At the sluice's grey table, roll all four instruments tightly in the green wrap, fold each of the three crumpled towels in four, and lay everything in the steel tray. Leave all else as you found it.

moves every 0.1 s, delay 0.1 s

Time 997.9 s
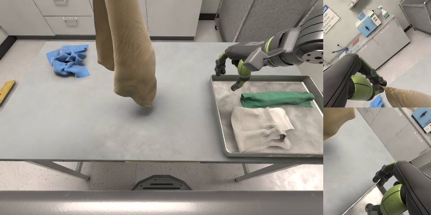C558 R549585326500600501459499591046t515516625i524577625m506577625r490540566l478539559e629544271 L478502342500598521490521403000t514459625i525454624m508450625r490457556l478459551e413503292 E500558

hold
hold
hold
hold
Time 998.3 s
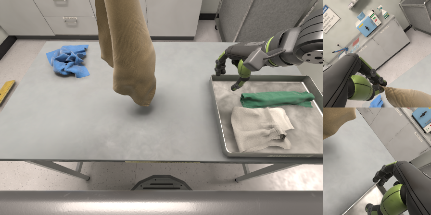C558 R549585326500600501459499591046t515516625i524577625m506577625r490540566l478539559e629544271 L478502342500598521490521403000t514459625i525454624m508450625r490457556l478459551e413503292 E500558

hold
hold
hold
hold
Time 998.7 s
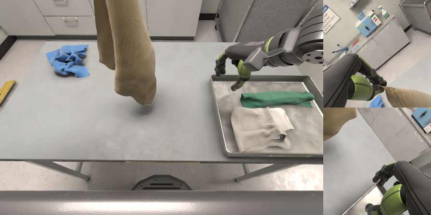C558 R549585326500600501459499591046t515516625i524577625m506577625r490540566l478539559e629544271 L478502342500598521490521403000t514459625i525454624m508450625r490457556l478459551e413503292 E500558

hold
hold
L502499498
L507499498
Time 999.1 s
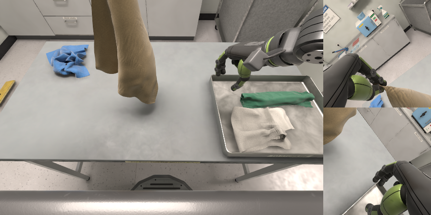C558 R549585326500600501459499591046t515516625i524577625m506577625r490540566l478539559e629544271 L478502342500598521490521403000t514459625i525454624m508450625r490457556l478459551e413503292 E500558

L515498499
L522498499
L528498498
L531498498
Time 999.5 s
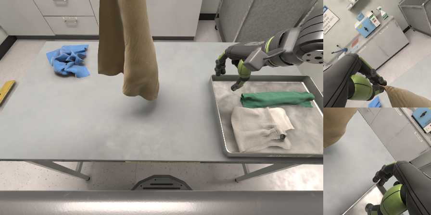C558 R549585326500600501459499591046t515516625i524577625m506577625r490540566l478539559e629544271 L486502342500598521490521403000t514459625i525454624m508450625r490457556l478459551e419501294 E500558

L532498498
L532499498
L531502498e526493502
L530505498e522491498
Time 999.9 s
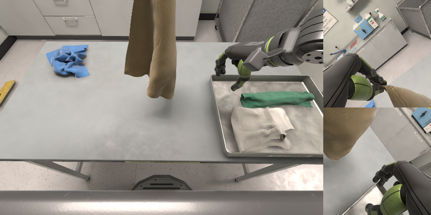C558 R549585326500600501459499591046t515516625i524577625m506577625r490540566l478539559e629544271 L500502341500598521490521403000t514459625i525454624m508450625r490457556l478459551e430498296 E500558

L526510498e517492496
L520515498e513497500
L510518499499500500500e504504504
L499520499e495507506
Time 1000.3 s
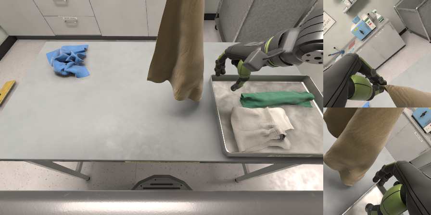C558 R549585326500600501459499591046t515516625i524577625m506577625r490540566l478539559e629544271 L511508341500598521490521403000t514459625i525454624m508450625r490457556l478459551e438495295 E500558

L487521500499500499500
L479521499498500499500
L475521499498500500500
L474522499498500500500
